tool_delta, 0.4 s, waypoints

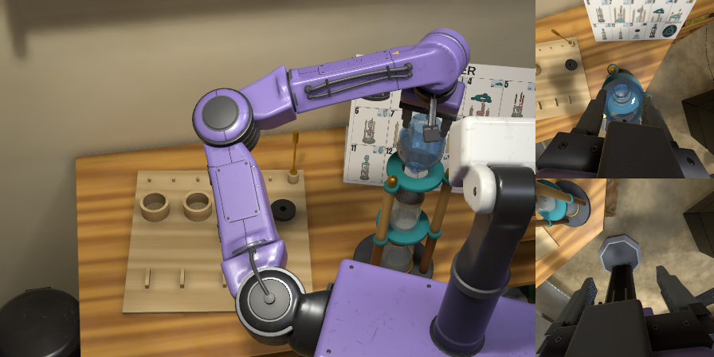R 444 969 778, 0 100 0, 96 0 -28, 94. L 296 950 999, 11 94 32, 95 0 -33, 55. Base. Camera 1377, 2 74 67, 100 -2 0

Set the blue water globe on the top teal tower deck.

R500500500 L498500510500500500490 B500500500
